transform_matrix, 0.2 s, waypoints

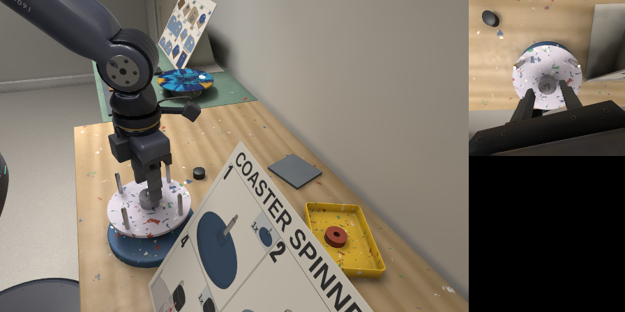R 445 -139 121, 0 0 -100, 27 -96 0, 48. Base. Camera 408 -563 496, 34 72 -60, 92 -39 6
matrix: 0.963 0.269 0.000 0.445 0.269 -0.963 -0.002 -0.139 -0.001 0.002 -1.000 0.121; gripper: 0.048
base: 0.000 0.000 0.000

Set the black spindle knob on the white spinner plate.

matrix: 0.917 0.398 -0.001 0.463 0.398 -0.917 -0.002 -0.122 -0.001 0.002 -1.000 0.155
